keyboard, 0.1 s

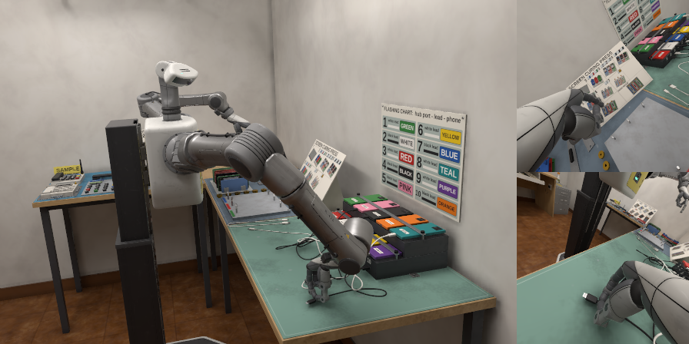R 128 622 1044, -11 99 -9, -50 3 87, 0, tips 19 44 123, 20 58 124, 7 47 73, -11 45 65. L -87 350 1950, 0 100 0, -100 0 -1, 0, tips 27 -86 102, 31 -119 131, 6 -43 70, -10 -41 63. Base. Camera 633, -1 24 97, 100 5 0

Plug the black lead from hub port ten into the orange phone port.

R> a6 r12 s5 k1 q1 thumb -1 -1 1 index -1 2 1 middle 0 0 -1 ring 0 1 -2
